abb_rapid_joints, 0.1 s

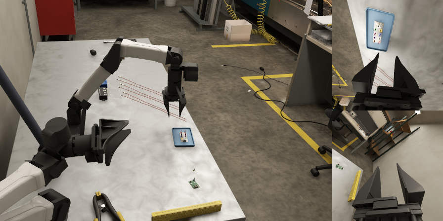R joints 51 -71 161 -13 142 102, 283 -197 306, 99 -3 14, -14 -38 91, 46. L joints 11 38 57 83 91 99, 490 177 104, 2 1 -100, -100 4 -2, 43. Camera 275 -1005 865, 13 84 -53, 99 -12 5
T_ROB_R: MoveAbsJ [51.1,-71.1,161.5,-13.5,142.4,102.3], vmax, fine, tool0;
T_ROB_R: g_MoveTo 45.8;
T_ROB_L: MoveAbsJ [10.7,38.3,57.0,83.3,90.7,98.5], vmax, fine, tool0;
T_ROB_L: g_MoveTo 42.9;

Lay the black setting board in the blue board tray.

Stop;
